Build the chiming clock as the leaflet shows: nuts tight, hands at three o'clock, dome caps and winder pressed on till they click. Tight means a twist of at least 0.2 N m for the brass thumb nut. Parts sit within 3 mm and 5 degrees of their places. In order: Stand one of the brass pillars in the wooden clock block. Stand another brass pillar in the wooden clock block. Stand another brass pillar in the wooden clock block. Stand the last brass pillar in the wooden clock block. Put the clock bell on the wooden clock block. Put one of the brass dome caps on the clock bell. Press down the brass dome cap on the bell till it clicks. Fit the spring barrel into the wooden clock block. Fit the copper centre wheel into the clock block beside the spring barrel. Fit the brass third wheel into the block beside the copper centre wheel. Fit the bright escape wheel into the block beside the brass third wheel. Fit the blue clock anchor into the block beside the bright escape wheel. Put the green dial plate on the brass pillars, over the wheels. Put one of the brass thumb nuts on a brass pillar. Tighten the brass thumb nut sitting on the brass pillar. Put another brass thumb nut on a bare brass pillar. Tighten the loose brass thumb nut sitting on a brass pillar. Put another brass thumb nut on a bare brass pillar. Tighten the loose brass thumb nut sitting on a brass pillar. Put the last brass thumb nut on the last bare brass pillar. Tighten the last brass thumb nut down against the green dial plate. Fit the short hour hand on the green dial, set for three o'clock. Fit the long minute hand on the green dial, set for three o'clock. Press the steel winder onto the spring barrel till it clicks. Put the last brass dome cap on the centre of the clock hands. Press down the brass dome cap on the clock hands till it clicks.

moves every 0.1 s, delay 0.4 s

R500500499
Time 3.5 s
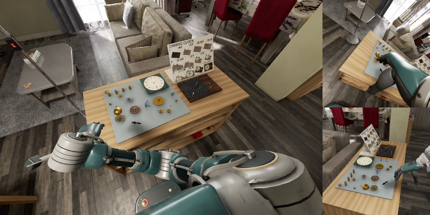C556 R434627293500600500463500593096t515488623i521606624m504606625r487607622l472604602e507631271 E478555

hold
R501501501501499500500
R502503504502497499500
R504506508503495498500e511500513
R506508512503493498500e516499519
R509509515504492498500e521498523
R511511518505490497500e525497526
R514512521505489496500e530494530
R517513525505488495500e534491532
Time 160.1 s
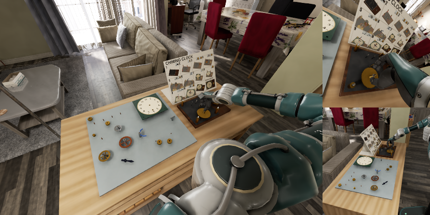C548 R563636374497600504494496600029t515525625i523569625m507569625r490540566l478539559e606553284 E451547

R445498478499481500500
R445498478499481499500
R445499477500481499500
R445500477500481500500e487507528
R445500477499480500500
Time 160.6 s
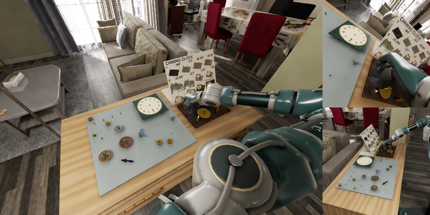C548 R536631363498600504462496592029t515525625i523569625m507569625r490540566l478539559e605552288 E451547

R445500478499480499500
R445500477500481499500
R445500477500481500500
R446500477500481500500
R446501477499480500500
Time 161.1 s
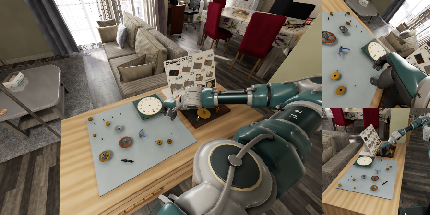C548 R508631352498600502433498574029t515525625i523569625m507569625r490540566l478539559e598554303 E451547

R446504477499480499500
R447508478500481500500
R448512477500482500500
R450515478500482500500
R453517479499483500500e450511523
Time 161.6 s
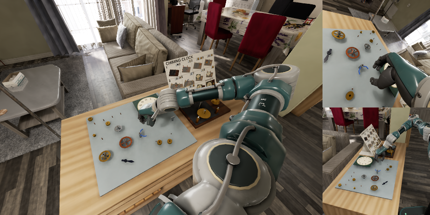C548 R480632341499600501412499547029t515525625i523569625m507569625r490540566l478539559e583558322 E451547

R466519485500488500500
R481519491500493501500
R494513495
hold
hold
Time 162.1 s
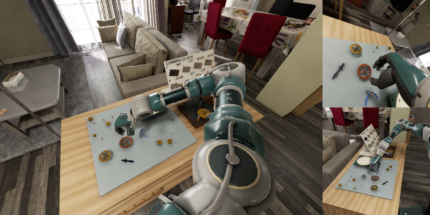C548 R455639330500600500402500517029t515525625i523569625m507569625r490540566l478539559e559565337 E451547

hold
hold
hold
hold
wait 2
R501499499
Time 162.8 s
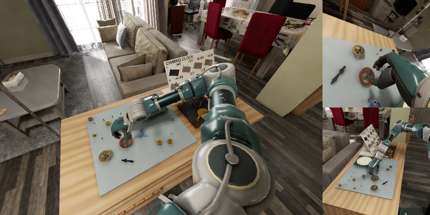C548 R452643329499600500401499514029t515525625i523569625m507569625r490540566l478539559e552567339 E451547

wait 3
R500507498t500506500i500495500m500495500
R500515497
R500518497i500495500m500495500
R500516498t500504499i500498499m500498499r500500499
R501515499t500501500i500499500m500499500r500501500
R500513498t500499500r500501500
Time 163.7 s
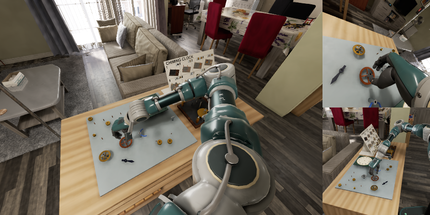C548 R452645329499600500401500514024t515527625i524567626m507567625r490540566l478539559e553567339 E451547

R500508498t500499500r500500501
hold
hold
Rt500502500i500497500m500497500
Rt500504500i500495500m500495500
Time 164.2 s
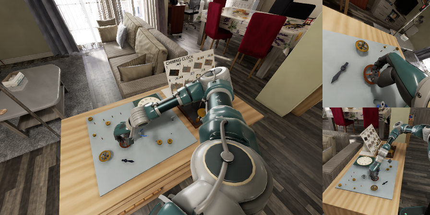C548 R452653329499600500401500514018t515531624i523564625m507563625r490541566l478539559e551571339 E451547

Ri500494500m500495500
Rt500504500i500494500m500495500
Rt500504500i500494500m500495500
Rt500502500i500497500m500495500
Ri500498499m500499499r500500499
Rt501507498i499497498m499498498r500500497l501500499
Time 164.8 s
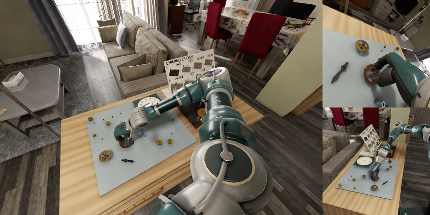C548 R452653329499600500401499514010t515534624i524559626m507559625r490540567l478539559e550571339 E451547

Rl501500497
Ri499497499m500497499r500500497
Rr500500497l500500497
Ri499496499r500500497
Rt500506498l500501498
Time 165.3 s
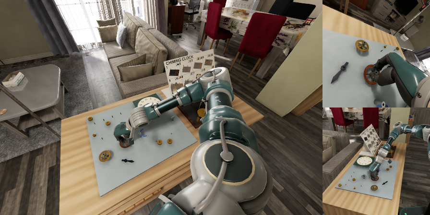C548 R452653329499600500401499514005t515535625i524555625m506556625r490540565l479539559e550571339 E451547

Rr500501498
Rl500501499
R500498499r500501498l500501499
R501487500l500501499
R504476502m500496498r499501498
R516470507501504500500t500507498l500500499
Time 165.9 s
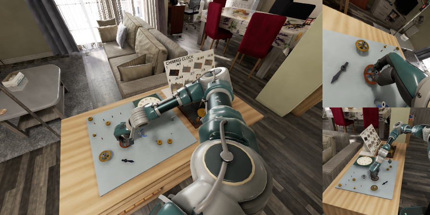C548 R452653329499600500401499514004t515536624i524555626m507556625r490540560l479540554e550571339 E451547

R529471513500507499500
R540472519500510499500i499495499r500501499
R544475522500511500500l500501499
R547480523500511500500
R547485524500511500500
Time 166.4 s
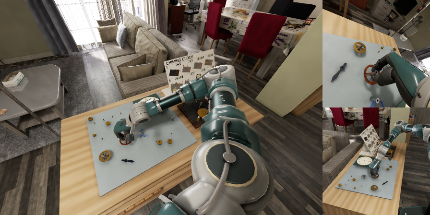C548 R455646330499600500401499515004t515536624i524555626m507556625r490542558l478541553e555568338 E451547

R549491525500512500500
R550495526500513500500
R550498526500513499500
R550498526500512499500e528494470
R550498525500512500500e524497470
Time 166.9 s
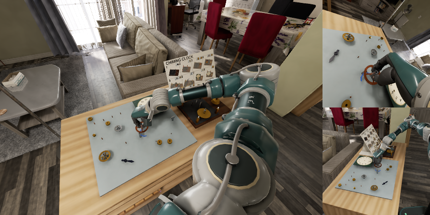C548 R477635342499600500406499534004t515536624i524555626m507555625r490543557l478542552e578560326 E451547

R550496525500512500500
R550496525500512499500
R550494526500512499500
R550494526500512500500e513496478
R550493525500512500500e511499480
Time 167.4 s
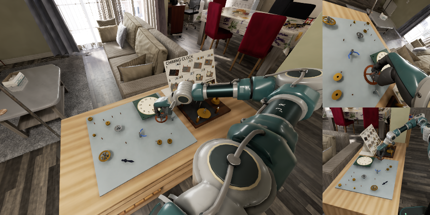C548 R503633356500600500416500554004t515536624i524555626m507555625r490543557l478542552e593555310 E451547

R549492525500512500500
R549491525501512499500
R549491526501512499500
R548490526500512500500
R547490525500512500500e503506494
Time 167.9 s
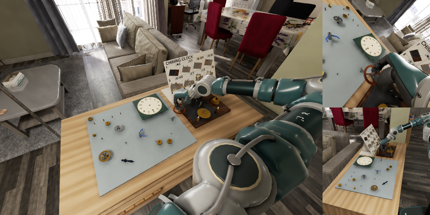C548 R526631368500600500427500569004t515536624i524555626m507555625r490543557l478542552e600553298 E451547

R543493522500511499500
R531503515500508499500
R516512509501504499500
R505512503501502500500
hold
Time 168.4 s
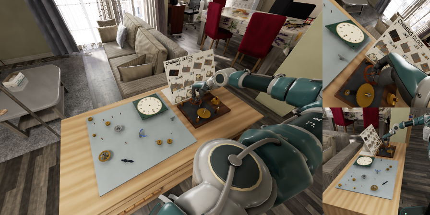C548 R554626383500600500445500584004t515536624i524555626m507555625r490543557l478542552e603552293 E451547

hold
hold
hold
hold
hold
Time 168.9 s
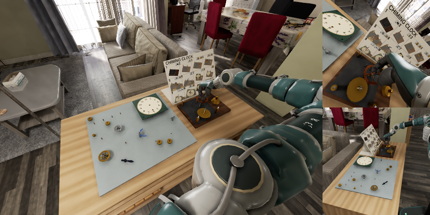C548 R563629387500600500452500588004t515536624i524555626m507555625r490543557l478542552e602554294 E451547

hold
hold
R498499499
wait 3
R500500499500500503500
R500501499501500505500
R501502499501500506500
R500502499501500506500
hold
hold
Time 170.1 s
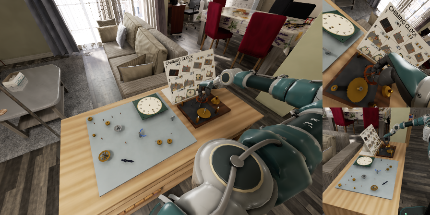C548 R563629387498600500452499588004t515536624i524555626m507555625r490543557l478542552e603554294 E451547

hold
hold
R499502499
R500505499
R500505499t499508498m499497499
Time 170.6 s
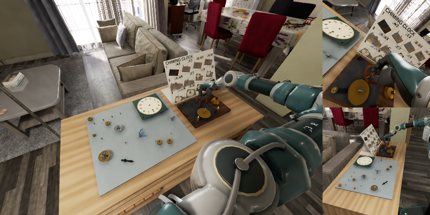C548 R563630387491600502452494588004t515536624i524555626m507555625r490543557l478542552e603557292 E451547

hold
R498499499
hold
R498500499
R499507499
R499515499
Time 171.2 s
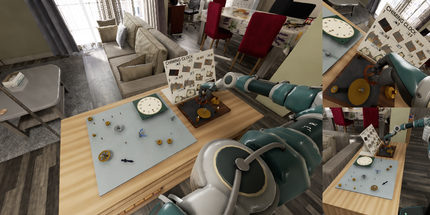C548 R563632387491600502452494588004t514536624i524554626m506556625r490543557l478542552e603558292 E451547

R499520499
R499520499
R499520499
R499520499
R499520499t502507497
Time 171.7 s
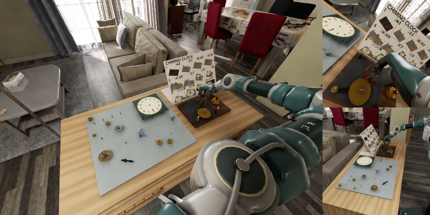C548 R563635387491600502452494588004t514536624i524554626m506556626r490543557l478542552e603558293 E451547

R499517499
R499510499
hold
hold
hold
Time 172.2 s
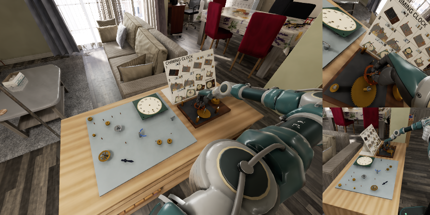C548 R563646387491600502453494588004t514536624i523554626m506556625r490543557l478542552e601562296 E451547

Rt500504499i500498499m500499499
Rt500499500i500499500m500499500
Ri500501500m500501500
Rt500499500i499502500m500502500
Rt500498500i500503500m500503500
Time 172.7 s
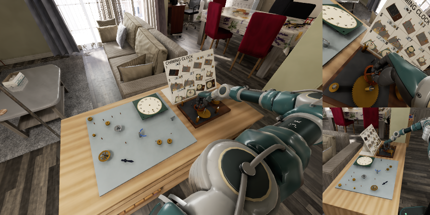C548 R563649387491600502452494588004t515536624i524554626m506555625r490543557l478542552e601563297 E451547

Rt500497500i500503500m500503500
Rt500493500i500509500m500507500r500500502l501498502
Rt500495500r500500504l500499503
Rt501498500r500498506l501497504
Rr500500504l501499505
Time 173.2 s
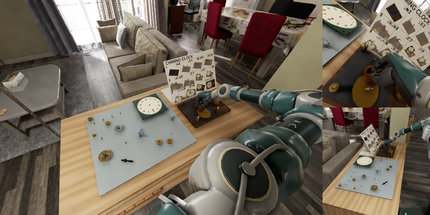C548 R563649387491600502452494588009t514533624i523557626m506558625r490543557l478542552e601563297 E451547

Ri500500499r500500502
Rr500500502l500500503
hold
hold
R499488499r500499501
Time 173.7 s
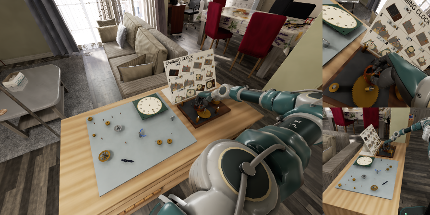C548 R563649387491600502452494588021t515528624i523565626m506565625r490541563l479539556e601563297 E451547

R499475498t500496501i500504501m500504500
R495467496m500505500r500499501
R489468493500498500500i500504500
R475478485500494500500t500498500
R462490478500491499500
R453499472500489499500
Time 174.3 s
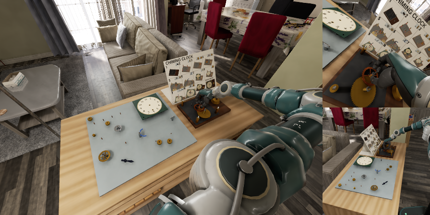C548 R563642387491600502452494588025t515527624i523567626m506567625r490541565l478539559e602561296 E451547

R450501471501489499500e497495506
R450501470501489499500
R450501471501488499500
R450501470500488499500
R449501471500489499500e493504515
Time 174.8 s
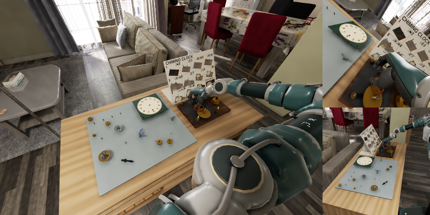C548 R550635379492600501443494582030t515524625i523570625m506570625r490540566l478539559e603554294 E451547

R450501470500489499500
R450500471501488500500
R450501470500488499500
R450501470500489499500
R450501470500489499500
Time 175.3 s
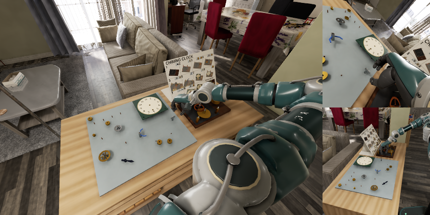C548 R525636365494600501428495569031t515524625i523570625m506570625r490540566l478539559e600553299 E451547

R450501470501488499500
R450501470501488499500
R451501470500489499500
R451502470500489499500
R451501470500488500500
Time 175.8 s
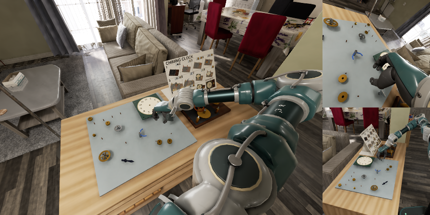C548 R497637349496600501414496551031t515524625i523570625m506570625r490540566l478539559e593556311 E451547

R451501470500488500500e455507531
R451500471500489499500e453505529
R451500471501489499500e449503527
R452501470501489499500
R452501470500488499500
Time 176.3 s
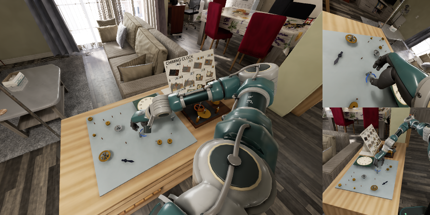C548 R472637334497600500405497532031t515524625i523570625m506570625r490540566l478539559e576561328 E451547

R452501470500488500500
R452500471500489500500
R455501472500490500500
R467507479500492500500e460502503
R481513487500495500500e475505500
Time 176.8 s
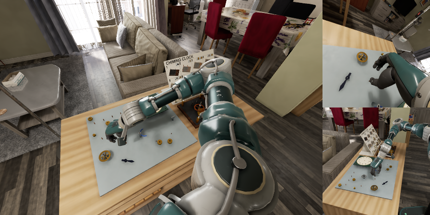C548 R447638320500600500401500512031t515524625i523570625m506570625r490540566l478539559e548563341 E451547

R493510495e489505499
hold
hold
hold
R500500498
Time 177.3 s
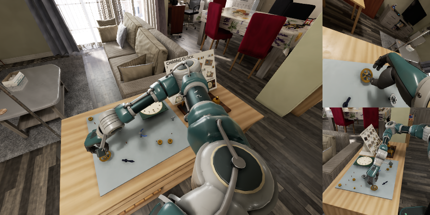C548 R431641310500600500400500499031t515524625i523570625m506570625r490540566l478539559e526566344 E451547

hold
hold
R500499499
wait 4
R501500499
hold
hold
hold
R500507498t500506500i500495500m500495500
R500515498
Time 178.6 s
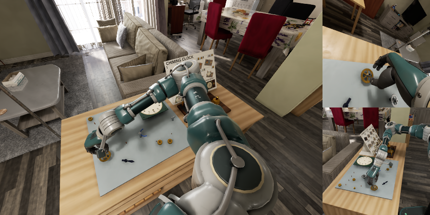C548 R430643310500600500400500499031t515524625i523570625m506570625r490540566l478539559e525567344 E451547

R500519498i500495500m500495500
R500517498t500504499i500499500m500498499
R500515498t500508498i500497499m500496499r500500497l501501498
R500513499t499500500i500499500m500499500r500500501l501500500
R501508499t500498500r500500501l500500501
Rt500496501
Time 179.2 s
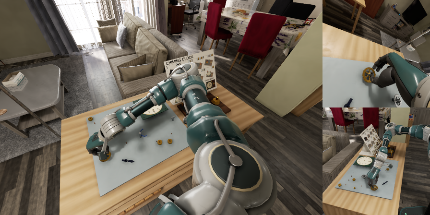C548 R430648310500600500400500499020t515529625i523565625m506565626r490540566l478539559e524570343 E451547

hold
Rt500502500i500497500m500498500
Rt500505500i500495500m500495500
Rt500505500i500495500
Rt500505500i500495500m500495500
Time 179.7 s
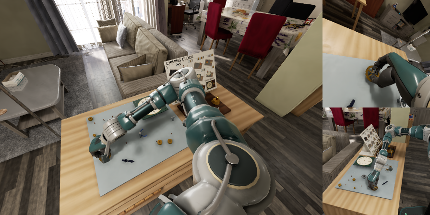C548 R430653309500600500400500499017t515531624i523563625m506563625r490540566l478539560e524573343 E451547

Rt500505500i500495500m500495500
Rt500503500i500499500m500495500
Rt500502499i500498499m500499499
Rt501506497i499496498m500498498r500500499l501500499
Rt501508497r500500497l501500497
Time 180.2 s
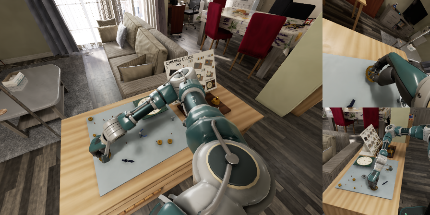C548 R430653309500600500400500499006t515536625i524558626m506557625r490540566l478539560e524573343 E451547

hold
Rr500500497l501500497
Rm500497499r500500497l500500497
Ri499496499
R500497498r500500497l500500498
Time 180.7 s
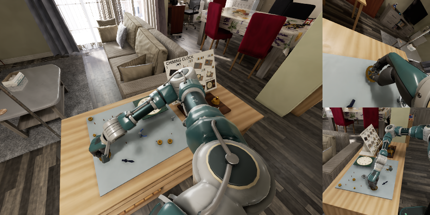C548 R431653310500600500400500499004t515537624i524556625m506556625r490540565l479539559e524573343 E451547

R500487499l501501498
R503476501r500501498
R512468507500504500500i499495498r500501498l500501499e518479503
R523466513500507500500
R532466519500510500500
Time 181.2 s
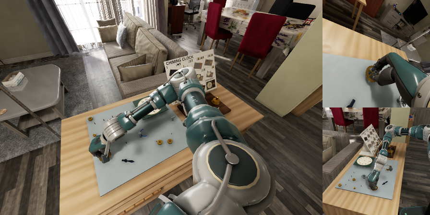C548 R431652309500600500400500499004t515537624i524557626m506556625r490540560l479539554e524573343 E451547

R537467522500511499500r499501499l500501499
R540471523500512499500
R541475524500512500500
R544482526500513500500
R545487528500514499500
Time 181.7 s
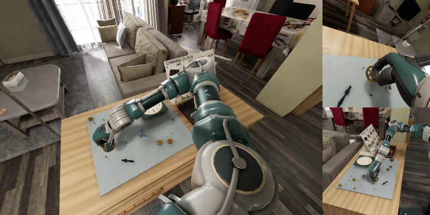C548 R439638315499600500400499507004t515537624i524556625m506555625r490541558l479540553e536564343 E451547

R546493528500514499500
R546497528500514499500
R548500528500514499500
R548500528501514500500
R547500528501514500500
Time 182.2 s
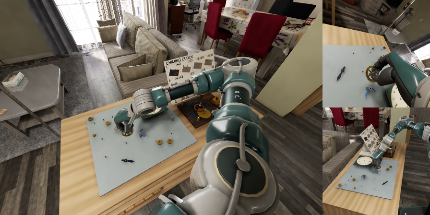C548 R462626330500600500405500532004t515537624i524556625m506555625r490542557l478541552e563560335 E451547

R547499528500514500500
R547499529500515499500
R547500529500515499500
R547500528500514499500
R547500529500514500500
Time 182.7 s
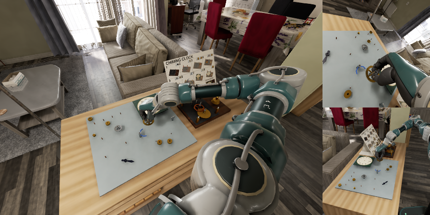C548 R487626345500600500416500554004t515537624i524556625m506555625r490542557l478541552e585559320 E451547

R547499529501514500500
R547499528501514500500
R546499528500514499500
R546500529500515499500
R546500529500515500500
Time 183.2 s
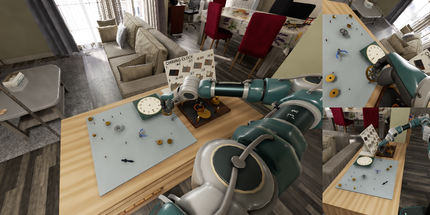C548 R509626358500600500431500572004t515537624i524556625m506555625r490542557l478541552e597556305 E451547

R547500529501514500500
R547501528501514500500
R547503528500514499500
R546507528500514499500t500507498i500496499m500496498r500501499
R544510529501514499500
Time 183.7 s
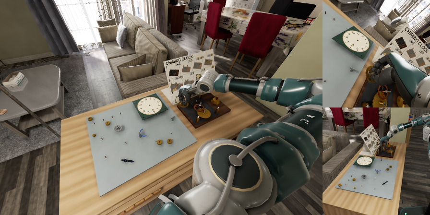C548 R533626374500600500451500587004t515537624i524556625m506555625r490542557l478541552e601553297 E451547

R543512527501514500500
R539514523500512500500
R526517515500508499500
R513519508501504499500
R503512502
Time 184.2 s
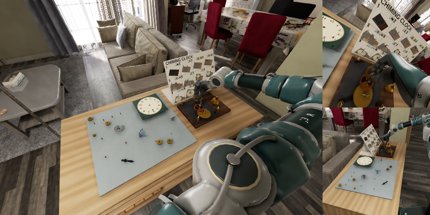C548 R559630390500600500477500597004t515537624i524556625m506555625r490542556l478541552e601552297 E451547

R501504499
hold
hold
hold
hold
